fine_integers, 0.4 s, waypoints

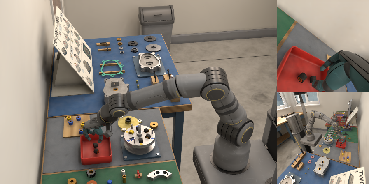R 561 -74 52, -5 -10 -99, 88 -48 1, 16, tips 12 19 104, 13 60 105, 5 36 62. Base. Camera 547 993 979, -12 -82 -56, -99 15 -1
56128,-7386,5179,26492,15689,-1368,1607,1246,1934,10433,1285,5953,10504,527,3650,6178,0,0,0

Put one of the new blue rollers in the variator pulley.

59243,-15868,5328,20191,17964,-5930,1587,1260,1911,10436,1280,5889,10497,476,3628,6207,-11,7,-1
